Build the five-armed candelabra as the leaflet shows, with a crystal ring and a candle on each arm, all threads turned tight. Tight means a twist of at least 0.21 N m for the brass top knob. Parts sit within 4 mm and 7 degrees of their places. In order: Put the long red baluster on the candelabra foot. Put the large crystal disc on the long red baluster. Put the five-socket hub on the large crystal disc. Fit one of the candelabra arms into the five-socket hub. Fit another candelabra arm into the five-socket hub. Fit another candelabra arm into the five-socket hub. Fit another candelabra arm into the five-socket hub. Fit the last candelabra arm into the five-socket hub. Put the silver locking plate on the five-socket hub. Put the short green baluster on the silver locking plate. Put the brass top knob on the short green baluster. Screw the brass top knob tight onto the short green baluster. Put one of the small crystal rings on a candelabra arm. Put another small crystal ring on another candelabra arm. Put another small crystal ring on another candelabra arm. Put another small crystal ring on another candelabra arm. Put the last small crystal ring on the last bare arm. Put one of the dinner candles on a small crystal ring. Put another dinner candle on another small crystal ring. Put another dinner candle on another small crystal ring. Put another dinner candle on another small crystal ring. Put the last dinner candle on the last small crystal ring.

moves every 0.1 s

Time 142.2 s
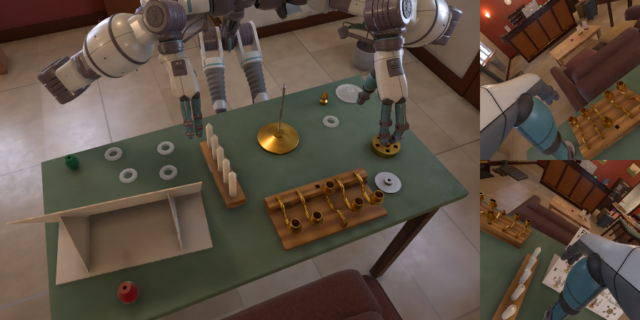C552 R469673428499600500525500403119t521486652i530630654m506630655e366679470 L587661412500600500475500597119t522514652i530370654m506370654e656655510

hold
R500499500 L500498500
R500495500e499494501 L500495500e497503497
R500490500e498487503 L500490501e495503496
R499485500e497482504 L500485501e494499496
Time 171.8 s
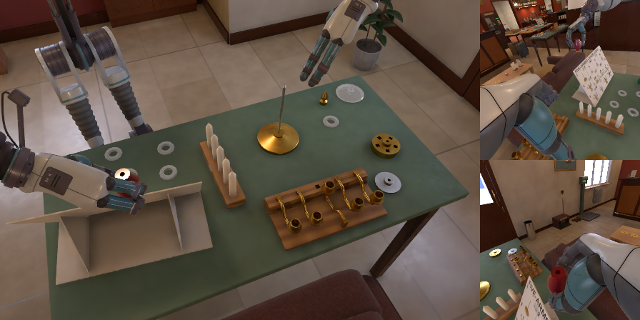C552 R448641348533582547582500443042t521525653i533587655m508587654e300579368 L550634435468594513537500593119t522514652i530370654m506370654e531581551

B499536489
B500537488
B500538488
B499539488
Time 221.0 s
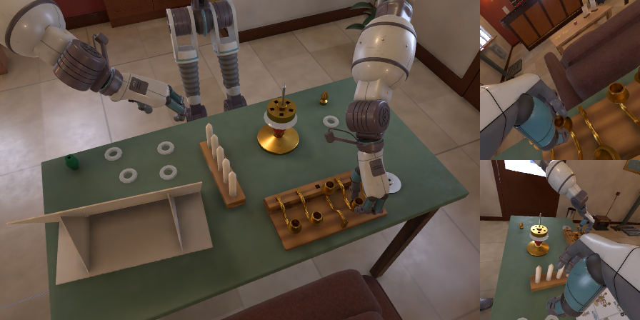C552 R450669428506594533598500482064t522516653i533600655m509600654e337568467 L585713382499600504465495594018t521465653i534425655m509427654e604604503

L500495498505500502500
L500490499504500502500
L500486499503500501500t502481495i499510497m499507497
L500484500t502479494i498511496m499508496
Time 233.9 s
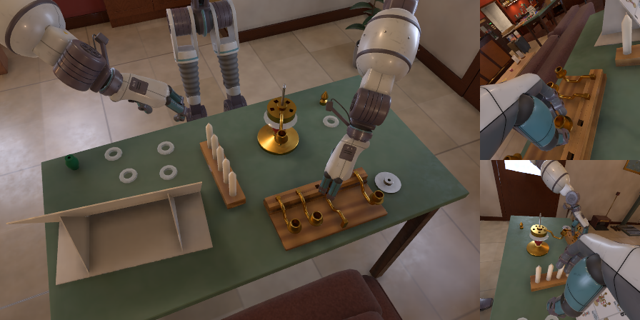C552 R450669428506594533598499482064t522516653i533600655m509600654e337568467 L567714397499600503542498591024t522466653i534422655m509422655e612604512

Lt500496500i500505500m500506500
Lt499500500i500501500m500506500
Lt500495499i499503499m500502499
Lt501485496i498506498m499505497
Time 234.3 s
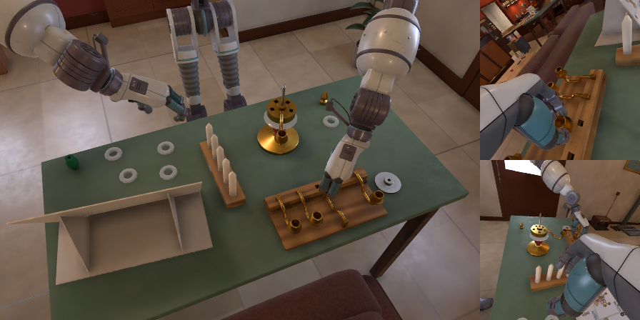C552 R450669428506594533598499482064t522516653i533600655m509600654e337568467 L567714397499600503542498591020t521466654i534424655m509426655e612604512

Lt502481494i498508497m499506496
L500498500t502483495
L500490500t502483495i499510497m500508496e501490499
L500481500
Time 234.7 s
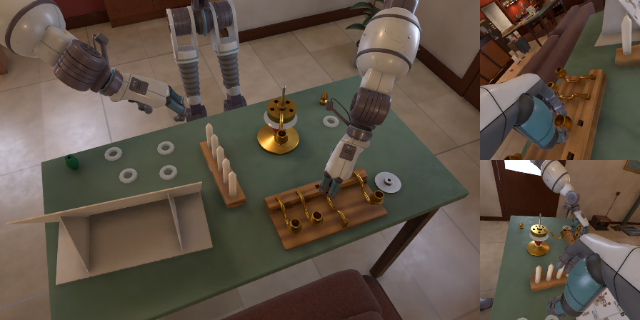C552 R450669428506594534598500482064t522516653i533600655m509600654e337568467 L567713397499600503542497591018t522463653i534424655m509425654e612602512

L501473502t502482495m500509496
L502472507501502500500t502480494i498512496m499510496
L506472519501506500500t502477493i498513496m499511495
L511474531500511500500
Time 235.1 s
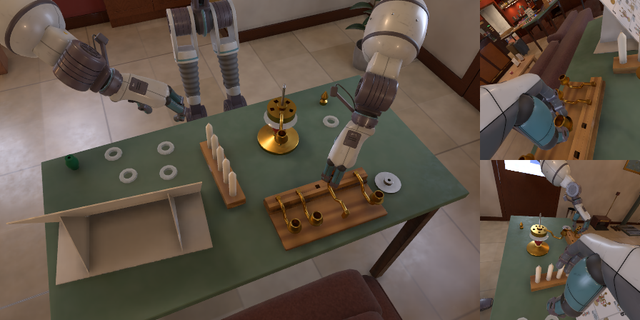C552 R450669428507594534598499482064t522516653i533600655m509600654e337568467 L568701400500600504546497589017t521463653i534425655m509426654e617596516

L515476542500514501500e528494539
L516476546501516502500e527495542
L516475547501517502500e525496543
L515475548501517501500e522497542
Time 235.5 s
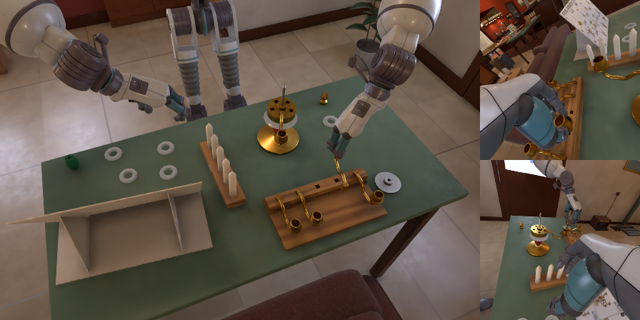C552 R450669428507594533598499482064t522516653i533600655m509600654e337568467 L574691418499600503564498577017t521462653i535425655m509426654e628593533

L511476549501517501500e519496541
L507477549502517501500e516495538
L501478550502518502500e513495535
L496479551502519502500e511495532
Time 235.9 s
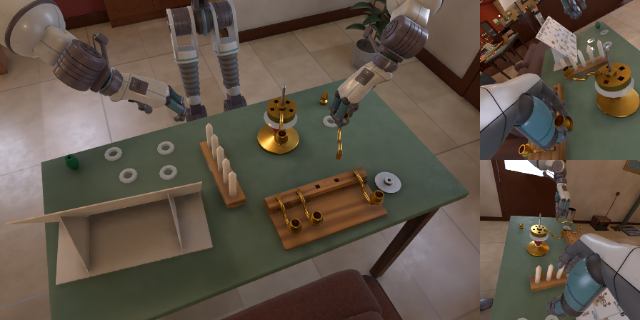C552 R450669428507594534598499482064t522516653i533600655m509600654e337568467 L577682439499600504581498559017t521462653i535425655m509426654e635591550

L490480550502519501500e509494529
L484482549502518501500e507495525
L478483548502518501500e505496521
L474485547502518501500e504496517
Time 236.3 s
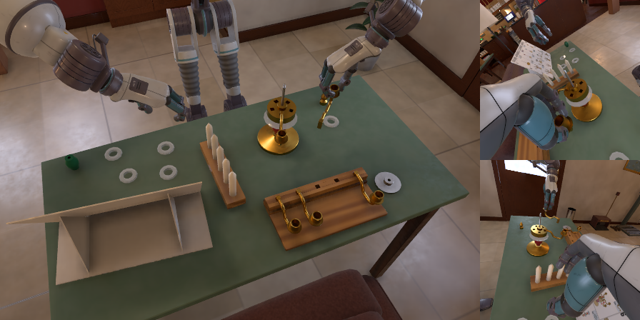C552 R450669428507594534598499482064t522516653i533600655m509600654e337568467 L571674460500600505593499536017t521462653i535425655m509426654e638589562

L473486546502518501500e503496514
L474488544502517501500t504478493i497513495e503497512
L477493538502515501500e502499508
L481501531502512501500e501502505
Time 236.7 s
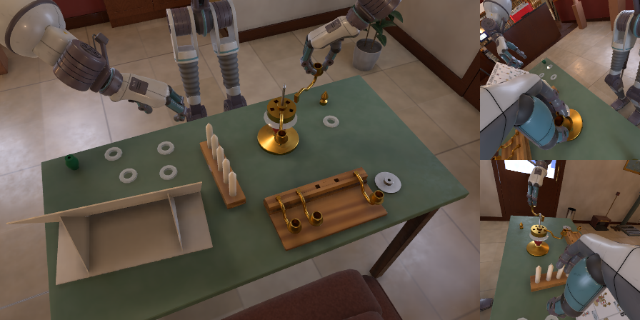C552 R450669428506594534598499482064t522516653i533600655m509600654e337568467 L560669477501600506599499513017t521462653i535425655m509426654e639588568

L488509519502507501500e500504501
L495512508501503501500e499504499
L499511503e499503498
hold
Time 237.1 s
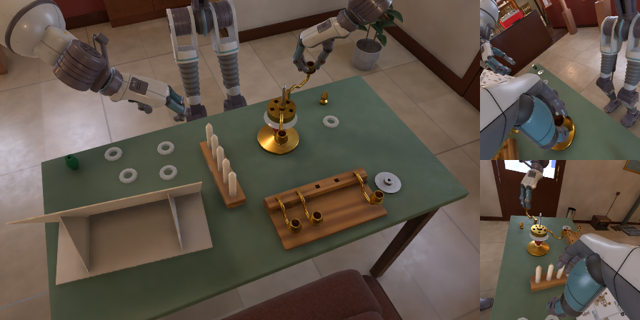C552 R450669428506594533598499482064t522516653i533600655m509600654e337568467 L557673483500600507600499506017t521462653i535425655m509426654e639589568

hold
hold
hold
hold
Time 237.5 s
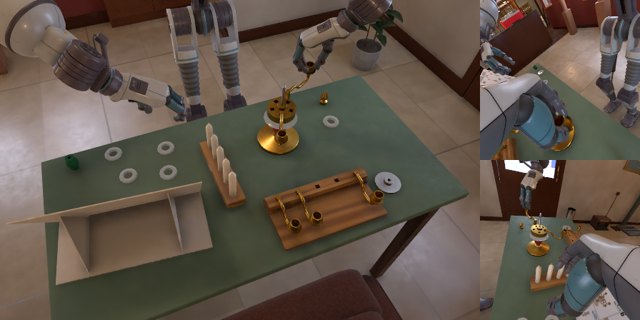C552 R450669428506594533598499482064t522516653i533600655m509600654e337568467 L557673483500600507600499506017t521462653i535425655m509426654e639589568

L501502500499499501500
L501505500497498502500
L502506501496498503500
L502505501496498503500
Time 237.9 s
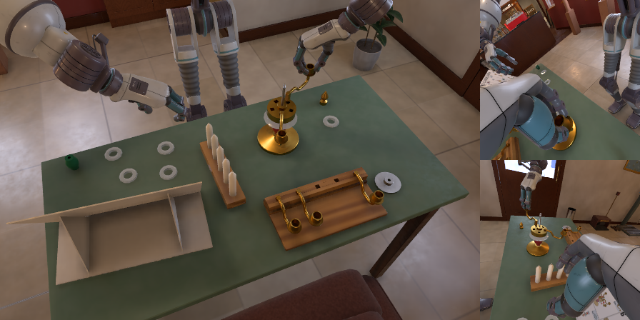C552 R450669428506594534598499482064t522516653i533600655m509600654e337568467 L557675483497600503600503508017t521462653i535425655m509426654e639590571

L502505501497498503500
L501505500497498502500
L500503500
L500500500499499501500
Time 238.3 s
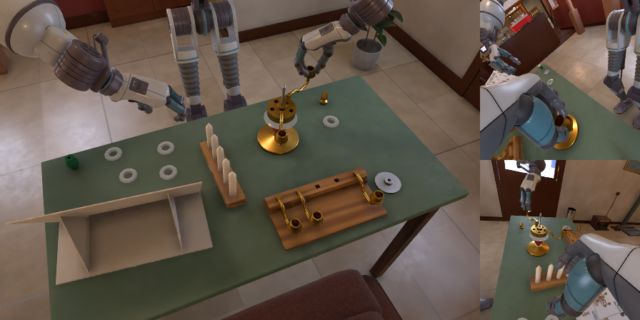C552 R450669428506594533598499482064t522516653i533600655m509600654e337568467 L557677483495600500599505511017t521462653i535425655m509426654e639591574

hold
hold
L499501501
L499502501
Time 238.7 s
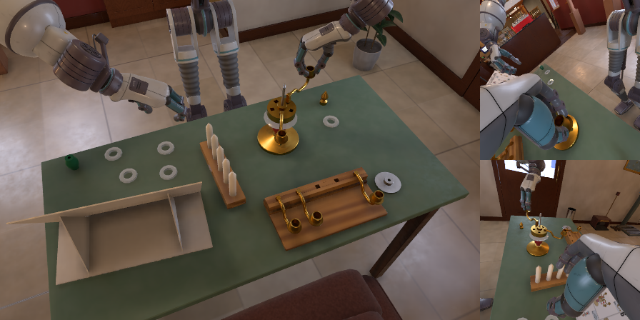C552 R450669428506594533598499482064t522516653i533600655m509600654e337568467 L557677483494600500599506511017t521462653i535425655m509426654e639591575

L499503501
L499502501
L500501500t505477493i496514495
L502501499
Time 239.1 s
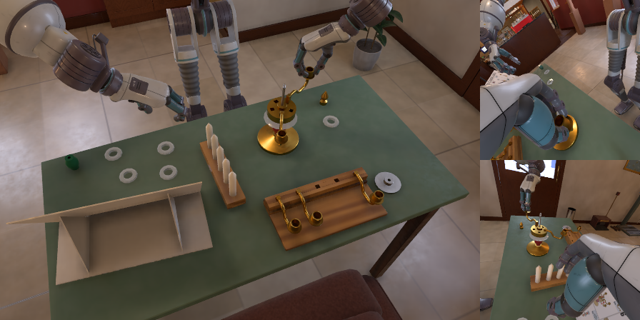C552 R450669428506594533598500482064t522516653i533600655m509600654e337568467 L557678483494600500599506511017t522463653i534425655m509426654e639592574

L501501500
L499501501
L499501500
L500502499
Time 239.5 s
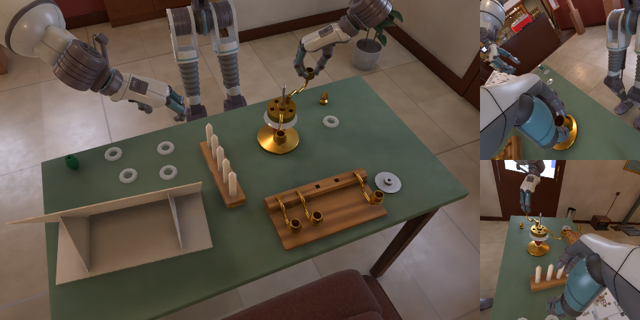C552 R450669428506594533598499482064t522516653i533600655m509600654e337568467 L557679483494600500599506511017t522463653i533425655m509426654e639592574

hold
L500501499
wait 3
L500500499500500499500
L500499499500501499500t503477493m500509497
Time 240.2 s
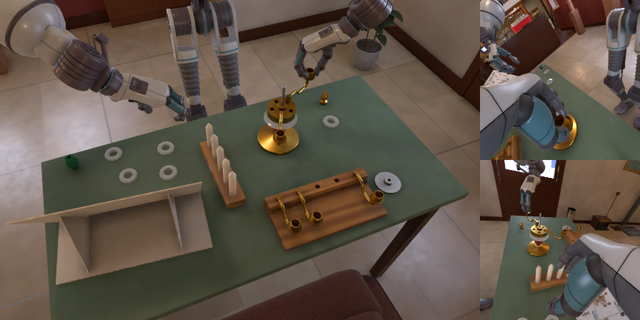C552 R450669428506594533598500482064t522516653i533600655m509600654e337568467 L557679483495600500599505511017t522463653i533425655m508427654e639592574

L500499499500501499500
L500499499500501499500
L500500499500501499500
L500499499501501499500
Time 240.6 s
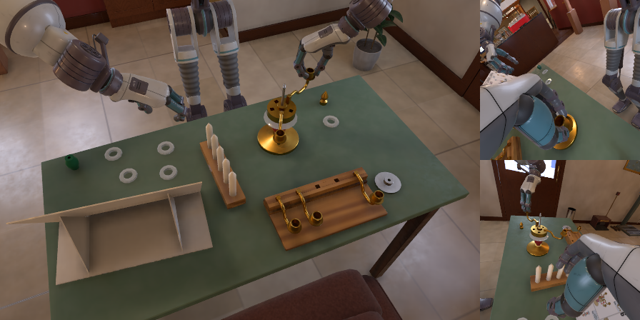C552 R450669428506594533598500482064t522516653i533600655m509600654e337568467 L557679483496600500600504509017t522463653i533425655m509426654e639592573

L500499499501501499500
L500499499500501499500
L500500499500501499500
L500499500500502499500
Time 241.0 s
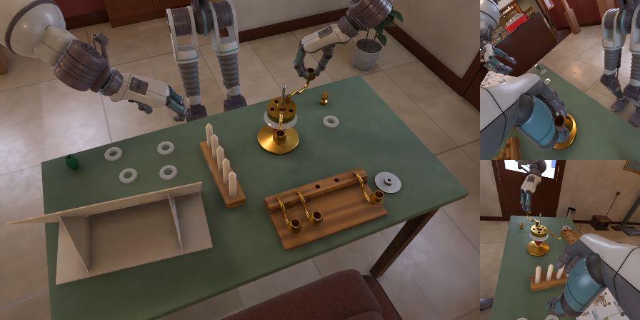C552 R450669428506594533598500482064t522516653i533600655m509600654e337568467 L558679482497600501600503507017t522463653i533425655m509426654e639592572

L500499499
L500500499501501498500
L500502499
L500503500
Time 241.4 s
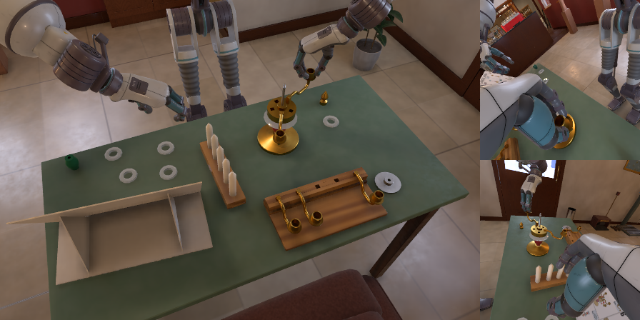C552 R450669428506594533598500482064t522516653i533600655m509600654e337568467 L558679482499600502600501505017t522463653i533425655m509426655e639592570

L500503500
hold
hold
hold
L501503500499501500500
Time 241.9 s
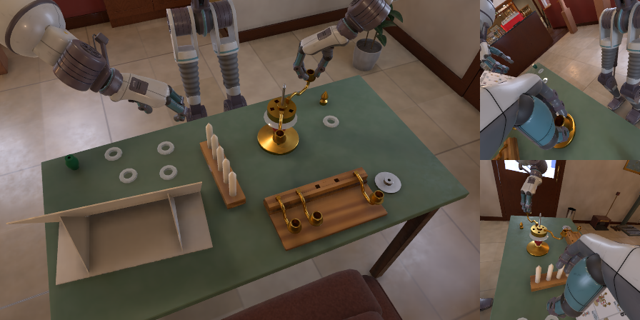C552 R450669428506594533598499482064t522516653i533600655m509600654e337568467 L558680482499600502600501505017t522463653i533425655m509426655e639592570

L502506501499501501500
L502507501
L502506501499500501500
hold
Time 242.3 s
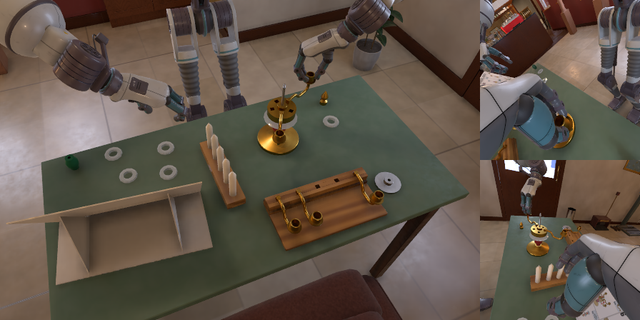C552 R450669428506594533598499482064t522516653i533600655m509600654e337568467 L558682482498600500600502504017t522463653i533425655m509426655e639593571

hold
hold
L500500500
Lt502482495i498510497m500507497
Lt500494499i499504499m500503499
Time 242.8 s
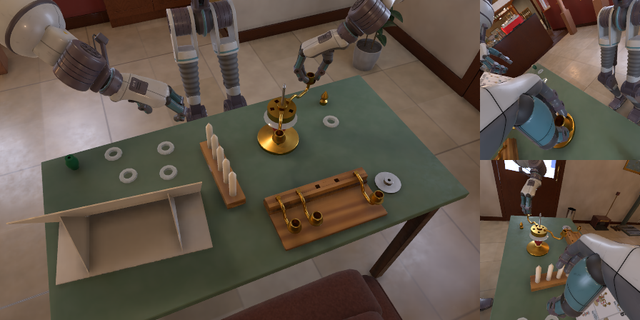C552 R450669428506594533598499482064t522516653i533600655m509600654e337568467 L558683482498600500600502504018t522463653i533424655m509426655e639594571

L500500500t500501500i500499500m500499500
hold
Li500499500m500499500
Lt500500499m500499500
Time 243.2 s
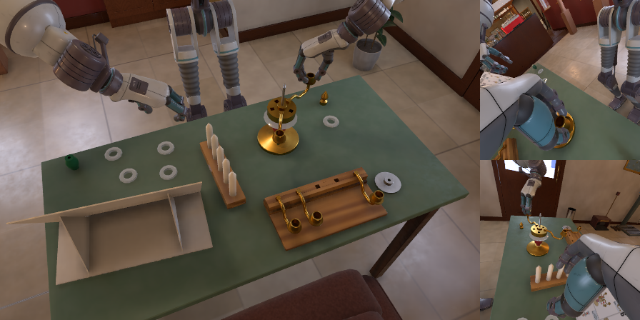C552 R450669428506594533598500482064t522516653i533600655m509600654e337568467 L558683482498600500600502504022t521466653i534423655m509424655e639594571

Lt500502500i500497500m500497500
Lt500506500i500492500m500492500
Lt500510500i500489500m500489500
L500500500500501500500i500490500m500489500
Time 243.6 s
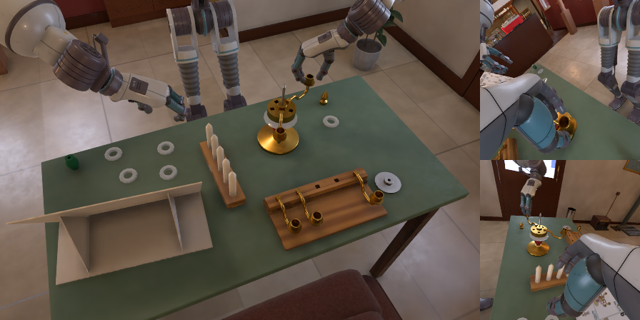C552 R450669428506594533598500482064t522516653i533600655m509600654e337568467 L558683482498600500600502504039t521473653i534413655m509415655e639594571

Lt500504500
Lt500499500
Lt500499500
Lt500499500
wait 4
L500498500
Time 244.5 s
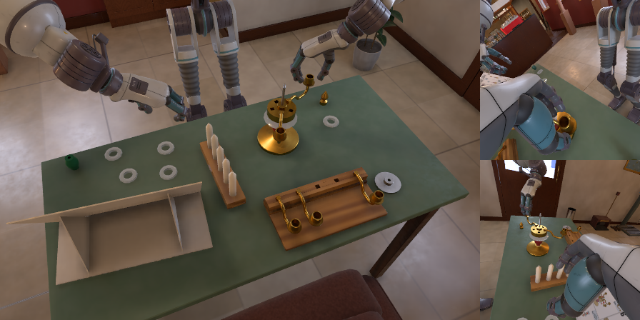C552 R450669428506594533598500482064t522516653i533600655m509600654e337568467 L558683482498600500600502503045t521475653i534409655m509410655e639594571

L500490500e501493501
L501481498500499500500
L506477487500496500500
L511479475500493500500
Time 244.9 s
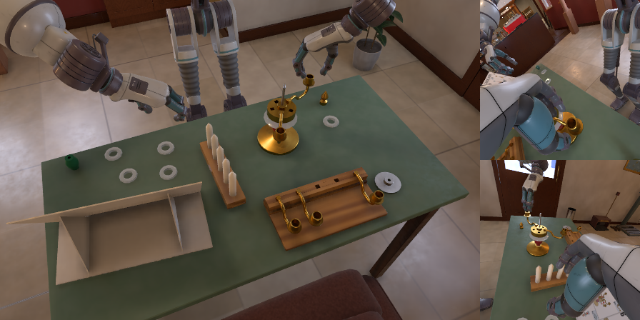C552 R450669428506594533598499482064t522516653i533600655m509600654e337568467 L560675479498600500600502507045t521474653i534409655m509410655e639591571

L516485461501490500500
L519491453501489500500e496496476
L521495449501488499500e495495474
L522495449500487499500e494496474
